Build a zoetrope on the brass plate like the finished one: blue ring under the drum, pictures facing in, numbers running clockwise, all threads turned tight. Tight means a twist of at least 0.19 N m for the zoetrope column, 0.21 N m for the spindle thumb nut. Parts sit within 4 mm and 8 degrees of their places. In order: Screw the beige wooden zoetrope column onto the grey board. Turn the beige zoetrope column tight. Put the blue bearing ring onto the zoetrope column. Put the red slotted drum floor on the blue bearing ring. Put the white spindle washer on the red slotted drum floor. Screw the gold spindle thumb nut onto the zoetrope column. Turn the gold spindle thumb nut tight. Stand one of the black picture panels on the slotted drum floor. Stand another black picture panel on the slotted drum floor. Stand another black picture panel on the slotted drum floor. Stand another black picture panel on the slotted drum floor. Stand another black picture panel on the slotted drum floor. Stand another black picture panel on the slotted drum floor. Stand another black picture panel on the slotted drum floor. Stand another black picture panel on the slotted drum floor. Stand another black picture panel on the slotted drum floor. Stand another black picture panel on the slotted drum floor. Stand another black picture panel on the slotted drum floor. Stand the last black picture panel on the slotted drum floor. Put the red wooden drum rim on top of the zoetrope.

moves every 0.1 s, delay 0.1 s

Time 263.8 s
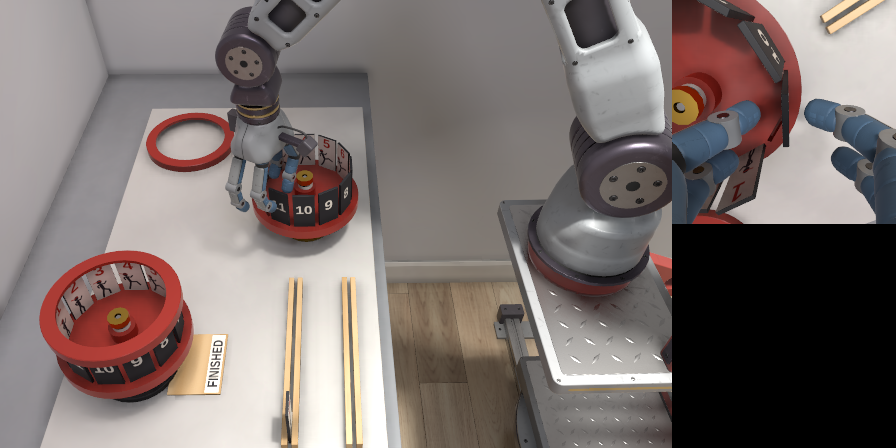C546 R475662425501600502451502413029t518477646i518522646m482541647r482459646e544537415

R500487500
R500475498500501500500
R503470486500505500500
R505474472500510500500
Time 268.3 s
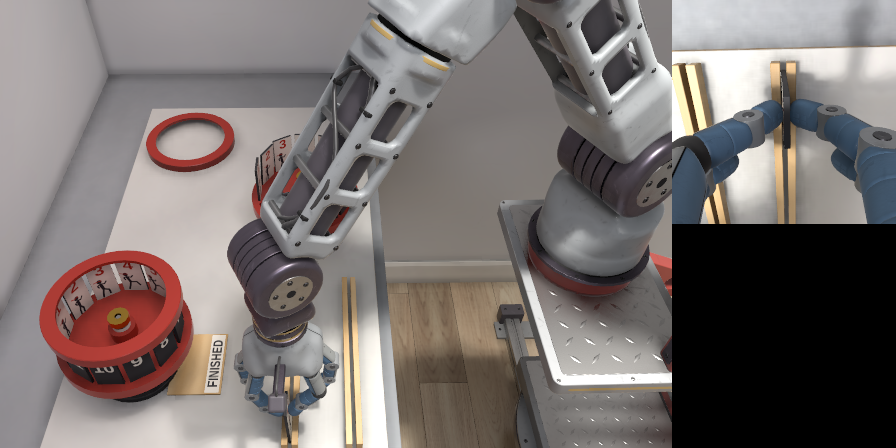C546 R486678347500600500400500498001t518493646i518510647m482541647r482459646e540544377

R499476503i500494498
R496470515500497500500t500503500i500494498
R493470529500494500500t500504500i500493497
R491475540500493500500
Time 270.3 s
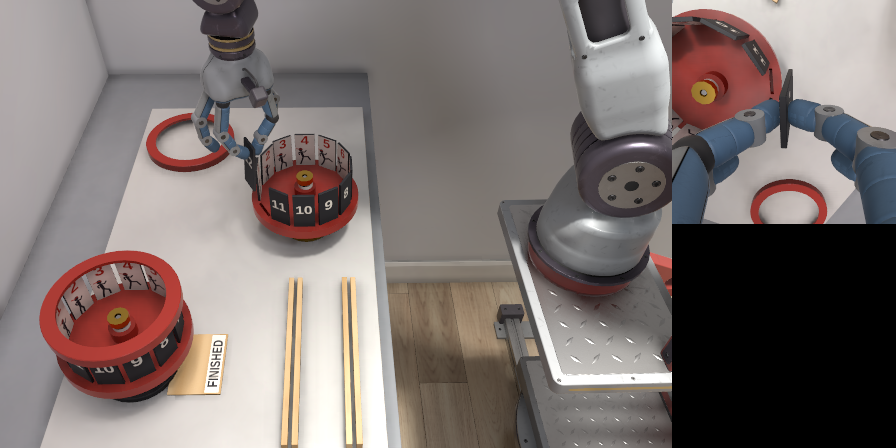C546 R467639431500600500414500449000t518493647i518509646m482541647r482459646e550534416

R499499504500499500500
R500500500
hold
R500501500501500500500
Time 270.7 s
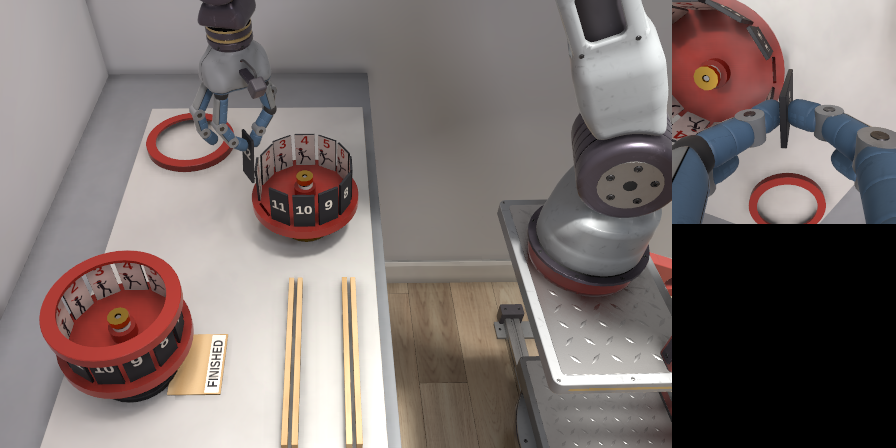C546 R467639432500600500415500448000t518493647i518509646m482541647r482459646e549534417

R500509499503499496500
R501518499505498493500
R505528501504499494500
R509533504
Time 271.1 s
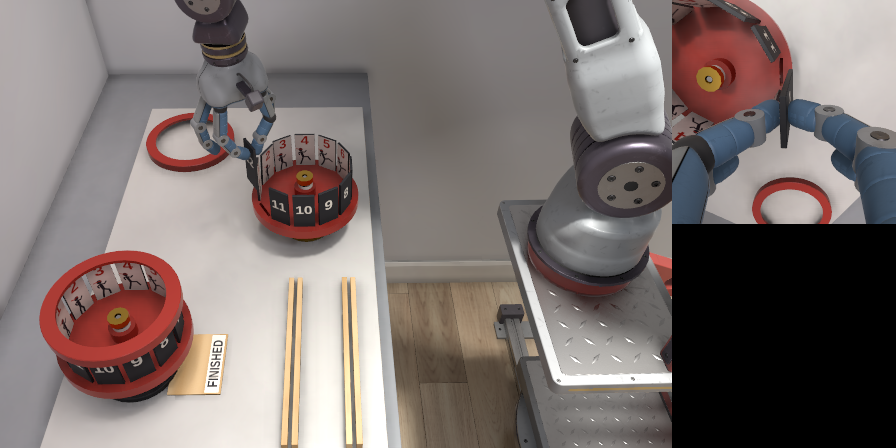C546 R468646432507600505416508447000t518493647i518509646m482541647r482459646e544537416

R507532504
R504526502
R501519501
R500514501
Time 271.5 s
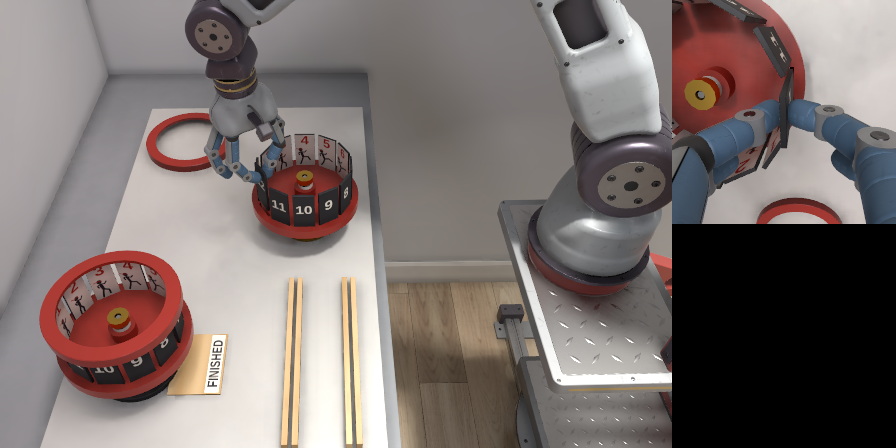C546 R469658433507600505416509447000t518493647i518509646m482541647r482459646e540539417

R500511500
R500510500
R500506500
hold
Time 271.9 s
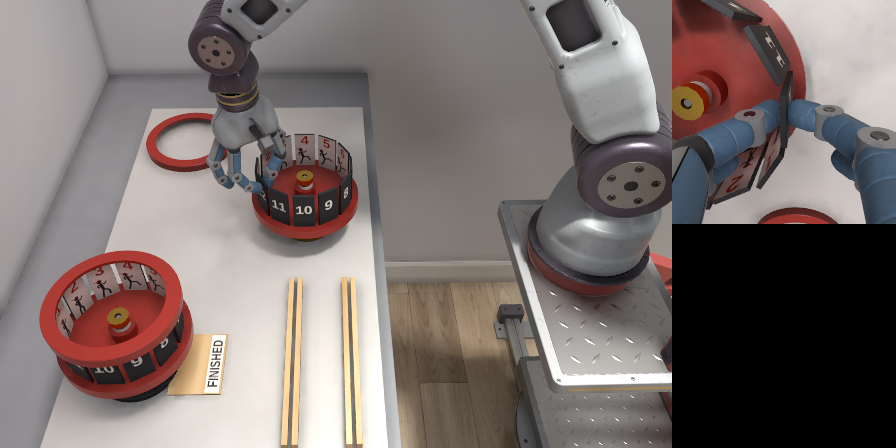C546 R469661434507600505416509447000t518493647i518509646m482541647r482459646e538541418

hold
Rt500496499i500503499
hold
Rt500496499
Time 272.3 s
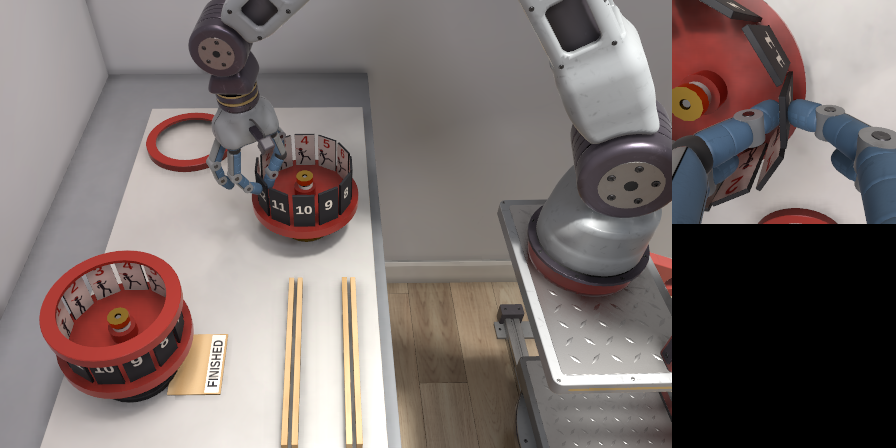C546 R469661434507600505416509447004t518490646i518511646m482541647r482459646e538541418

Rt500496499i500503499
Rt500495500i500504500
Rt500494500i500505501
Rt500493501i500506501
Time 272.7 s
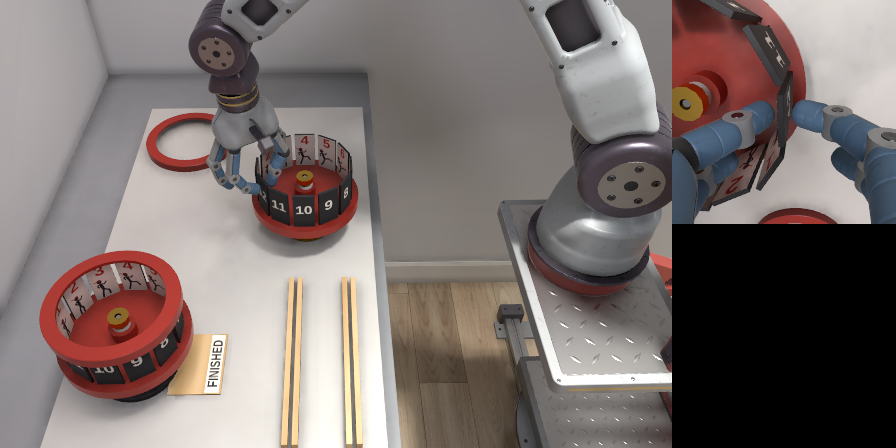C546 R469661434507600505416509447014t518485646i518515645m482541647r482459646e538541418

Rt500493501i500505501
Rt500494501i500505501
Ri500505501
hold
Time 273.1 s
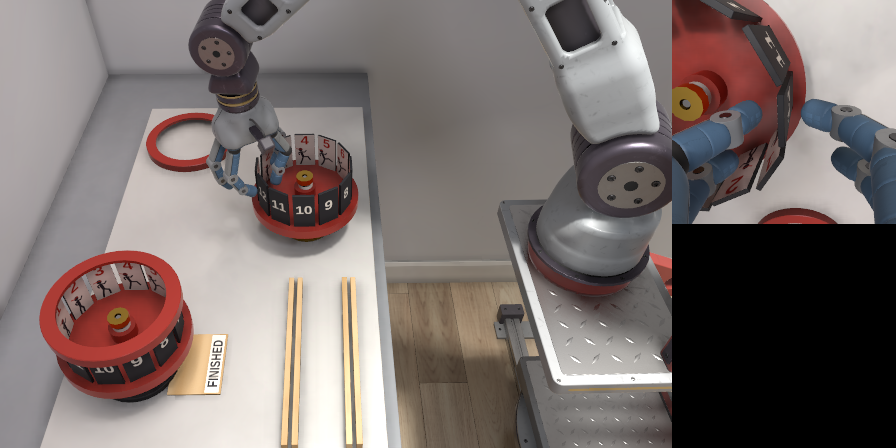C546 R469661434507600505416509447027t518478647i518520647m482541647r482459646e538541418

hold
Ri500501500
R500493500t500497500i500504500m500497500r500503500
R500480500m500493500r500507500
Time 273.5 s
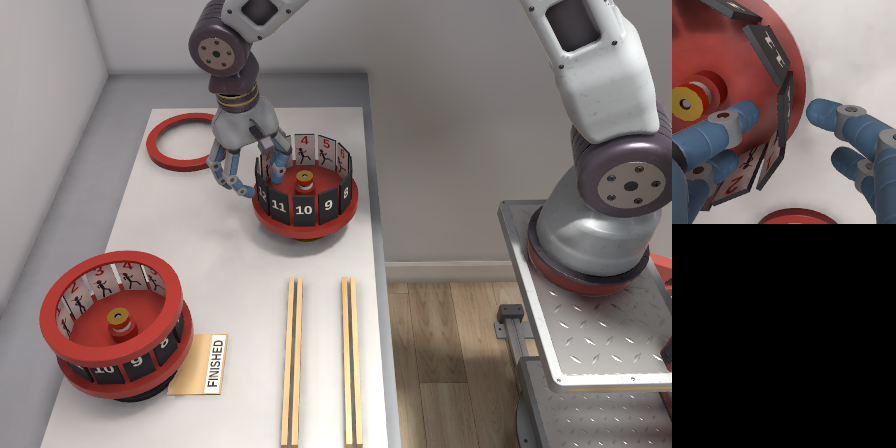C546 R469660434507600505416509447031t518476647i518523647m482541647r482459646e538540418

R497474508m500490500r500510500
R491481525499500501500m500489500r500511500
R486495539t500502499i500497499m500498500r500502500
R484508547499499501500t500507497i500489497m500493498r500507498
